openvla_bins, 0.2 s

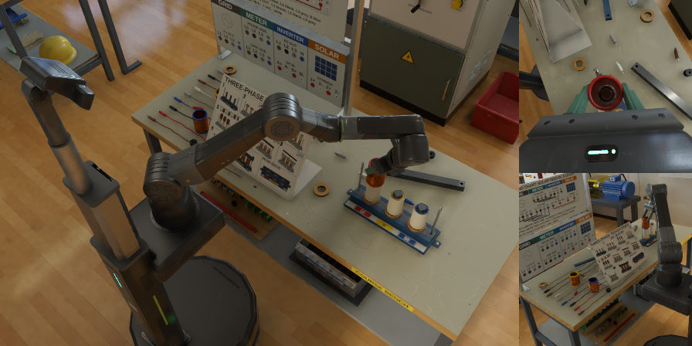R 371 -20 1591, -22 17 96, 87 -40 27, 59. Base. Camera 1437, -5 -63 -77

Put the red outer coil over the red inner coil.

129 135 137 129 129 127 106 128 128 128
